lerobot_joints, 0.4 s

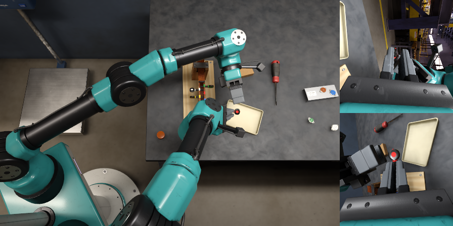R joints -19 40 93 79 -26 143, 729 -53 172, 82 4 -57, -39 -70 -60, 5. L joints -10 72 24 53 96 -24, 784 -37 184, -29 -91 -29, -40 -16 90, 13. Camera 399 -198 1041, 17 27 -95, 85 -53 0
{"right_j1.pos": -19.5, "right_j2.pos": 39.7, "right_j3.pos": 93.0, "right_j4.pos": 79.0, "right_j5.pos": -25.6, "right_j6.pos": 143.1, "right_grip.pos": 6, "left_j1.pos": -9.8, "left_j2.pos": 72.0, "left_j3.pos": 24.3, "left_j4.pos": 52.8, "left_j5.pos": 95.5, "left_j6.pos": -23.8, "left_grip.pos": 14}

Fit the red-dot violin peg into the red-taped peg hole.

{"right_j1.pos": -19.6, "right_j2.pos": 39.7, "right_j3.pos": 93.0, "right_j4.pos": 78.4, "right_j5.pos": -25.6, "right_j6.pos": 143.5, "right_grip.pos": 0, "left_j1.pos": -10.2, "left_j2.pos": 72.5, "left_j3.pos": 23.6, "left_j4.pos": 52.1, "left_j5.pos": 95.5, "left_j6.pos": -24.7, "left_grip.pos": 14}
